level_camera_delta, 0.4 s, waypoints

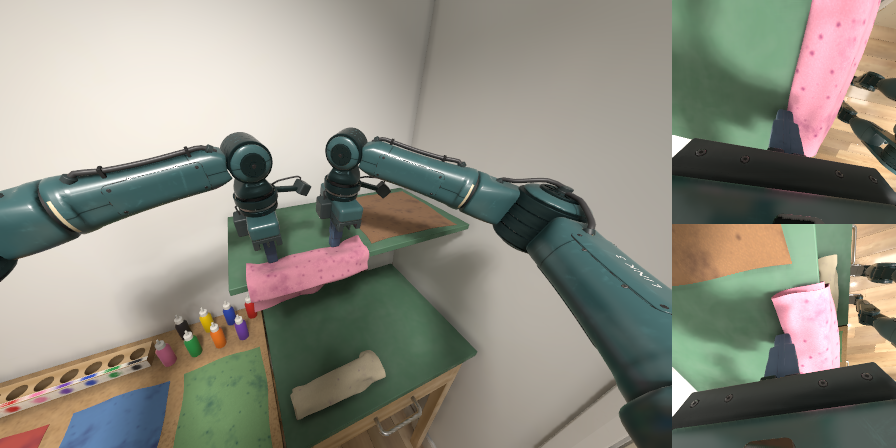R -3 287 421, -11 99 12, 38 15 -91, 0. L -132 287 366, 0 99 15, 36 14 -92, 0. Base. Head -12 30. Camera 1462, 0 50 87, 100 0 0

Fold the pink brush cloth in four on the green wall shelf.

R507504483498500499501 L507504481499500500500 B500500500 E500500
